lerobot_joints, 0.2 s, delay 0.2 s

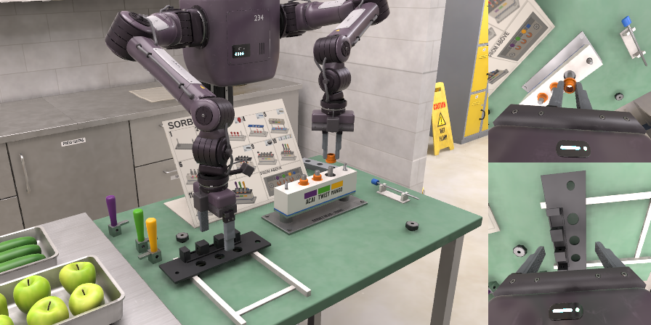R joints 97 49 -130 77 -56 12 -150, 524 -382 71, 0 0 -100, 100 0 0, 98. L joints 101 14 -113 91 -70 10 122, 476 28 163, 0 0 -100, 71 71 0, 22. Torso joints 853. Base. Camera 1336 -859 604, -77 53 -36, 57 82 -2
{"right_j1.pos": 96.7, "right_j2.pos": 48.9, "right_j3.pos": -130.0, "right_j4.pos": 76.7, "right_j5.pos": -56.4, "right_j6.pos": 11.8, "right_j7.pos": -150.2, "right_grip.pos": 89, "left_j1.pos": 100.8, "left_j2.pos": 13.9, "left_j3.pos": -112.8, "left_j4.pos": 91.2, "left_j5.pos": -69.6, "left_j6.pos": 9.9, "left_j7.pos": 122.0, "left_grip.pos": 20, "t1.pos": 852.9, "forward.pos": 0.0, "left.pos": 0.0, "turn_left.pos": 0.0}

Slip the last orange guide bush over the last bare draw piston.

{"right_j1.pos": 96.7, "right_j2.pos": 48.9, "right_j3.pos": -130.0, "right_j4.pos": 76.7, "right_j5.pos": -56.4, "right_j6.pos": 11.8, "right_j7.pos": -150.2, "right_grip.pos": 89, "left_j1.pos": 97.4, "left_j2.pos": 13.2, "left_j3.pos": -114.4, "left_j4.pos": 89.5, "left_j5.pos": -67.3, "left_j6.pos": 7.2, "left_j7.pos": 121.2, "left_grip.pos": 8, "t1.pos": 852.8, "forward.pos": -0.1, "left.pos": -0.1, "turn_left.pos": 0.0}
